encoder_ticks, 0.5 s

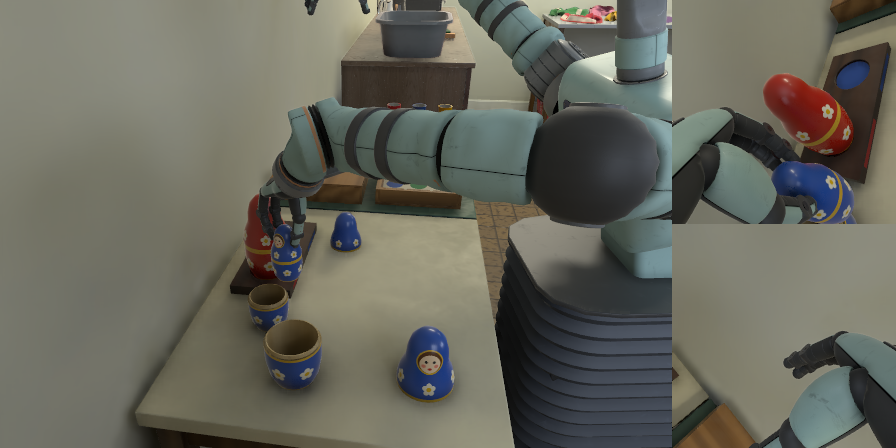R joints 137 78 -79 94 -119 110 -168, 534 -224 404, 0 0 -100, 100 0 0, 81, tips 13 -10 103, 18 89 104, 3 90 105. L joints 113 66 -94 94 117 -49 19, 614 133 140, 0 -1 -100, -71 70 -1, 26, tips 13 -19 104, 20 -58 105, 5 -58 105. Torso joints 152. Base. Camera 531 755 508, 1 -87 -49, -100 -1 -1
3609,2931,1152,3118,691,3303,135,81,13,-10,103,18,89,104,3,90,105,3330,2795,978,3114,3376,1487,2259,26,13,-19,104,20,-58,105,5,-58,105,152,0,0,2048

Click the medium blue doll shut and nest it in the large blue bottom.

3609,2931,1152,3119,691,3303,135,81,13,-10,103,18,89,104,3,90,105,3287,2784,1010,3021,3432,1463,2154,11,14,-34,101,19,-50,103,5,-51,102,152,0,0,2048
